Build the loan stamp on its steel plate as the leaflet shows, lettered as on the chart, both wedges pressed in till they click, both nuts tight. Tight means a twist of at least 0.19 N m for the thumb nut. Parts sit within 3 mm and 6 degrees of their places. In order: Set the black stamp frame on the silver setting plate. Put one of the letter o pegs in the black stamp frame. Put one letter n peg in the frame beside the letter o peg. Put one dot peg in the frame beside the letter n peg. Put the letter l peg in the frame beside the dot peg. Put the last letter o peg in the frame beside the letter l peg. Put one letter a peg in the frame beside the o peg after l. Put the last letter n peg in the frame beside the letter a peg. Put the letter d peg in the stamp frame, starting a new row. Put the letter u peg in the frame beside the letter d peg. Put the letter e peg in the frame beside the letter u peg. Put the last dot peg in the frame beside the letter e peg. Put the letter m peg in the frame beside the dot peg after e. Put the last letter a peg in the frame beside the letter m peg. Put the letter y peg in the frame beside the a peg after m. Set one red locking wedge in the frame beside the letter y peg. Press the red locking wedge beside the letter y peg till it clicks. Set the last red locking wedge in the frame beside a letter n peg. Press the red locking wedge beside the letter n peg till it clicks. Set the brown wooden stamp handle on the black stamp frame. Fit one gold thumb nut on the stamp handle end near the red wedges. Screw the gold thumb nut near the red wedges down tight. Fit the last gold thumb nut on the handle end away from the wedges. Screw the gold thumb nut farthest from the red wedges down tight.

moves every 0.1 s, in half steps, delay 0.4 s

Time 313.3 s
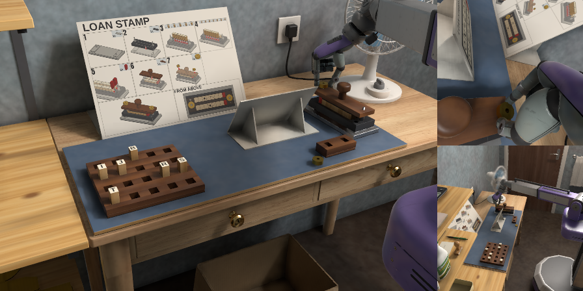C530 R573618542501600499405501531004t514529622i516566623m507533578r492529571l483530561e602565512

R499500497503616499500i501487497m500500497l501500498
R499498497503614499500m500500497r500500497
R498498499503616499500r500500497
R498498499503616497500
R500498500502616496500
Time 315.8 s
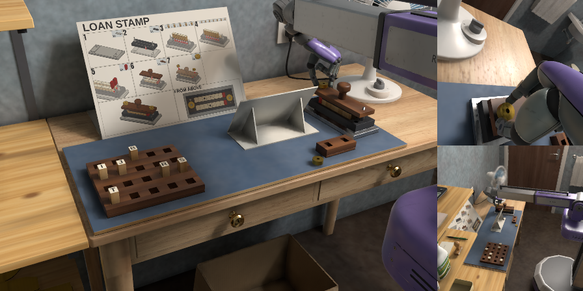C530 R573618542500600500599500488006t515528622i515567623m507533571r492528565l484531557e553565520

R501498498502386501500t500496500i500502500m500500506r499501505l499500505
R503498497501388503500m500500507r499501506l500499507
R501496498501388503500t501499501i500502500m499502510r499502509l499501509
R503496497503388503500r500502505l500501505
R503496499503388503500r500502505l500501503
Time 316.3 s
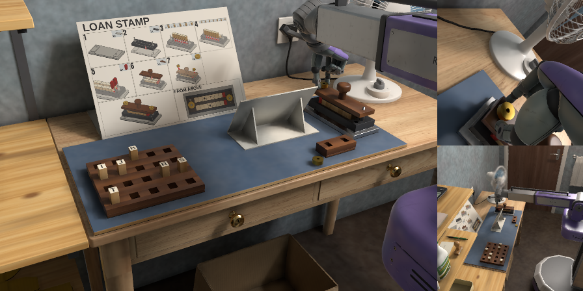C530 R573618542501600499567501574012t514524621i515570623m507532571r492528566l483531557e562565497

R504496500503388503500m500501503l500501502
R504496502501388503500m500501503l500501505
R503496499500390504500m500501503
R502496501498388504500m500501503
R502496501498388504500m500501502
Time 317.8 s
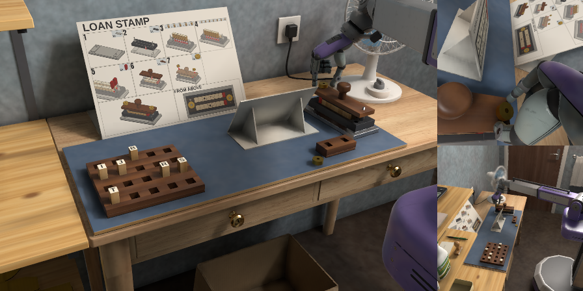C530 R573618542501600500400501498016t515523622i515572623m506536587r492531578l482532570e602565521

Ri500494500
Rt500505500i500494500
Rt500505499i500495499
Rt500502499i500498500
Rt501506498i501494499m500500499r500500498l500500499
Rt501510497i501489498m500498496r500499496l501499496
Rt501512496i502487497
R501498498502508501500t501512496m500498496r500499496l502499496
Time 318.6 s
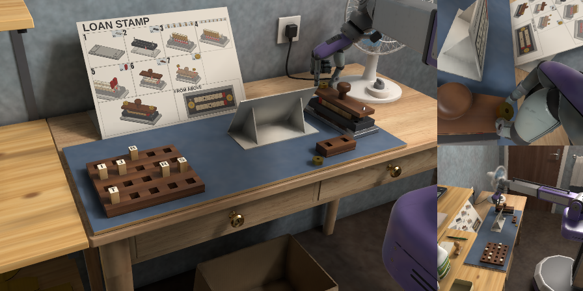C530 R573618542501600500400501498007t515529622i515566623m506536587r492531578l482532570e602565521

R501500498502522501500m500498496r500499496l502500496
R501498498500542500500m500498496r500499496l501500496
R501498498500562500500m500499496r500499496l501499496
R501498498500584500500i501489498m500499496r500499496l500499496
R502498496502604501500m500499496r500499496l500500496
R501498498502612501500t502512497m500499496r500499496
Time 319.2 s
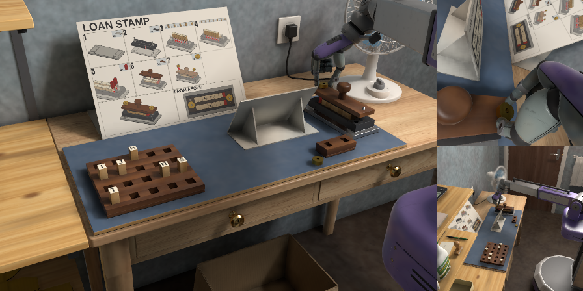C530 R573618542500600500401500513004t514529622i516565622m506533580r492530572l484531563e602565517

R501500498503614499500t502511497m500500496r500500496l500501498
R501500498501614498500
R499498497501616498500
R499498497503614499500m500500497r500500497
R499498497503614497500
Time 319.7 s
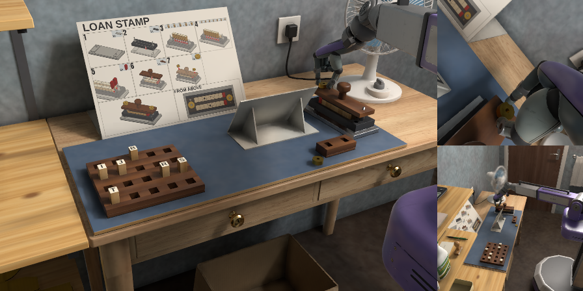C530 R573618542500600499436501577003t514530622i515565623m507532575r492528567l483531558e597565500

R501500498502616496500
R501500498500618496500
R500498500499616497500
R500498500499616497500
R501498498499616497500
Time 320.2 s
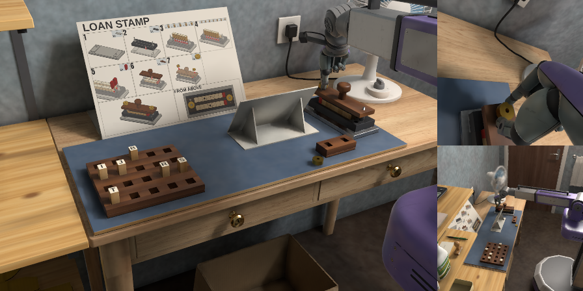C530 R573618542499600499529501596004t515530622i515565623m507532571r492528564l483531557e578565489

R501498498499616497500
R500498500499616497500
R498498499496610498500
R500498500496572498500
hold
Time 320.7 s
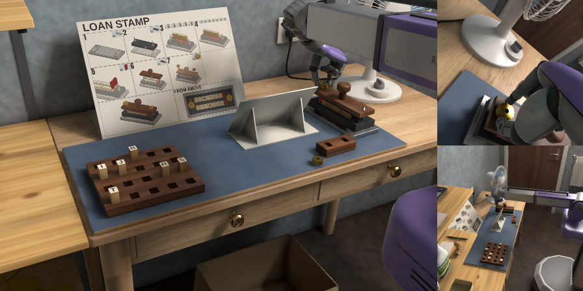C530 R574618542499600501596501529004t515529622i515564623m507532570r492528564l483531557e558565504

hold
hold
R501498498497496501500t502506498i501494499r500500499
R501496498500486500500t499500500i500501500r500500501
R501498498500452500500t500499500r499500500
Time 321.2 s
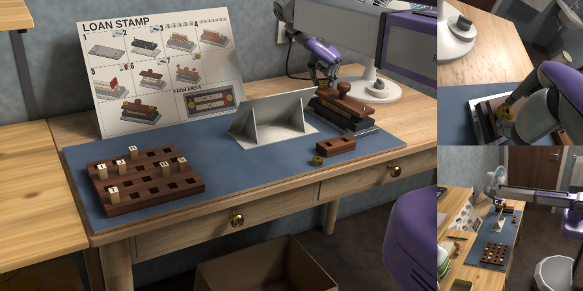C530 R574618542500600501595500468004t514529622i515565623m507532570r492528564l483531557e553566523

R501498498500416500500r500500499
R502498496500394500500t500499500i499500500r500500499
R500496496502388501500t500499500i500501500
R499496497502386501500t500495499i500505500m500500501r500500501
R501496498502386501500t500495500i500506500m500500506r500501506l499501504
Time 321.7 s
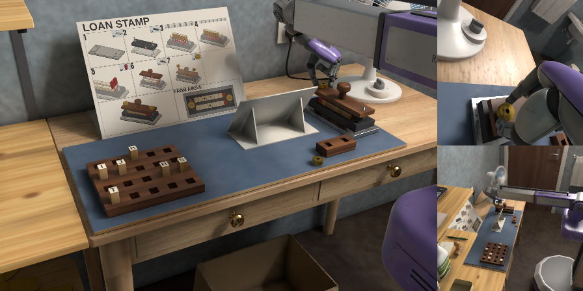C530 R573618542500600500599500488006t514528622i515567623m507532570r492528565l483531557e553566520

R501498498502388501500i500504500m500502510l499500506
R503498497502390501500m500502507r499502509l500500510
R502496496501388503500t501500500m500501504r499502507l500501507
R503496497503388503500m500501503r499501503l500501504
R504496500503388503500m500501503r500501503l500501502
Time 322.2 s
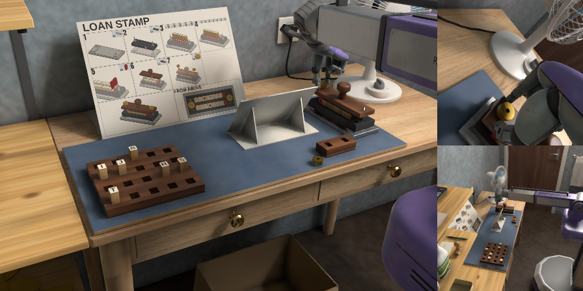C530 R573618542500600499567501574013t514523622i515572623m507532574r492529568l482532559e563565497

R504496500503386503500m500501503l500500502
R502496501501386503500m500501503
R502496501501388503500m500501503l500500503
R502498501500388504500m499501503
R502496501498388504500m499501503
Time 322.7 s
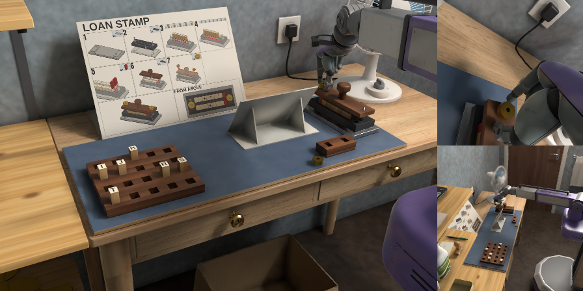C530 R573619541501600499478501598015t515523622i515572623m507534582r491531577l482532567e584565490

R500496500498388504500
R500496500499394502500m500501501
R503496499498430504500
R503496499497468501500
hold
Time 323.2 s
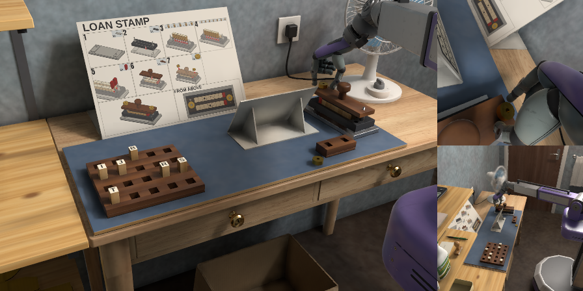C530 R573618541501600500407501538016t515523622i515572623m506536586r492531578l482532570e600565507

hold
hold
Rt500503500i500497500
Rt500505500i500495500
Ri500495500
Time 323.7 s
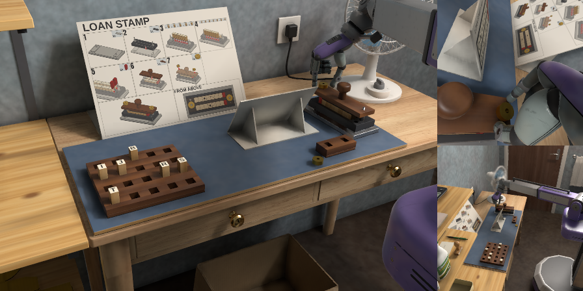C530 R573618541500600500400500498016t515523622i515572623m506536587r492531578l482532570e602565521

Rt500504500i500494499
Rt500504500i501494499
Rt500504500i500501500
Rt500502499i500499500
Rt500506498i500494499m500499497r500499497l501500498
Rt500508497i501489498m500498496r500499496l501499496
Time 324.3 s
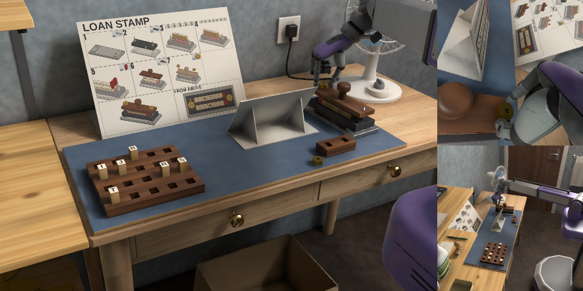C530 R573618541500600500400500498009t515528622i515567623m506536587r492531578l482532570e602565521

Rt500506498i501492499m500498496r500499496l502499496
R501498498500506500500t500507498i501492499m500498496r500499496l501499496
R500500500500514500500m501498496r500499496l501499496
R500500500500532500500m501499496r500499496l501499496
R501500498500550500500t501508498m500499496r500499496l501500496
R501500498500574500500m500499496r500499496l501500497
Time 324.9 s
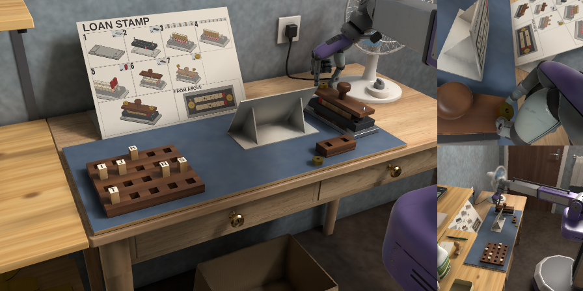C530 R573618541500600500400500498006t515529621i515566623m506535583r492530575l483531566e602565521

R501500498502596501500t502509498m500499496r500499496l500500497
R501498498502610501500t502510497i501492498m500499496r500499496
R501498498503614499500t502511497i501490498m500499496r500500496l500501498
R501500498501616498500m500500496
R501500498503614499500t502511497r500500497
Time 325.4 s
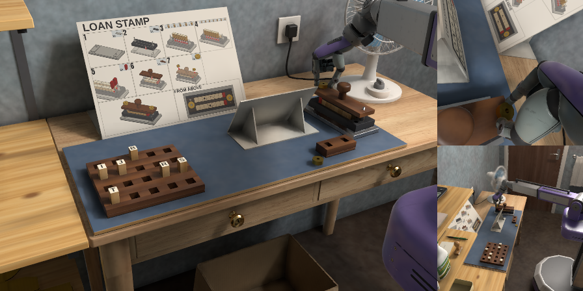C530 R573619542500600499408501539005t514529622i515565623m507533577r492529569l484530560e601565512

R501500498503616499500i502488498m500501498r500500497
R499500497501614498500
R500500500502614496500
R500498500500616496500
R500498500500616496500
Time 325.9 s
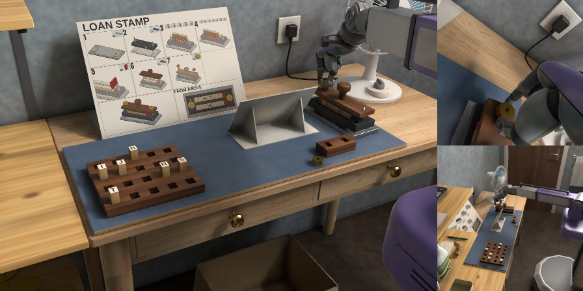C530 R574619542499600499481501598004t515530621i515566623m507532571r492528565l483531557e589565492

R501500498499616497500t504511497i501490498
R501500498499616497500
R500498500499616497500
R500498500499616497500
R500500500496616498500
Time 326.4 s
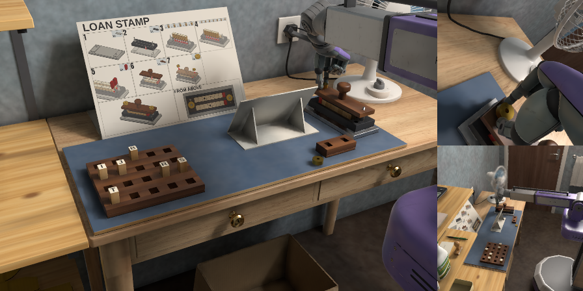C530 R574619542499600500571501570004t514529622i516564623m507533570r492528564l483531557e566565494

R500498500496592498500
R500498500496550498500
hold
hold
hold
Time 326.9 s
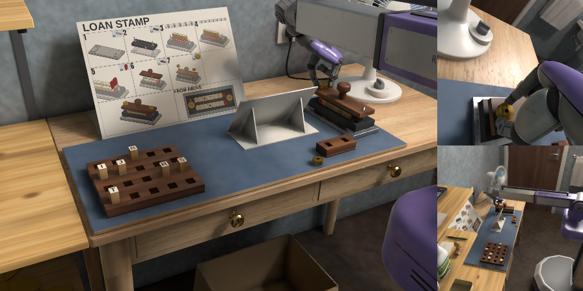C530 R574619542499600501598501480004t515529622i516564623m507533570r492528564l483531557e554566516

R500498500500496500500t502506498i500495499r500500499
R500498500500486500500t499500500i500501500r500500501
R501498498500450500500t500499500r499500500
R501498498500414500500r500500499
R502496496500392500500t500499500i500499500r500500499
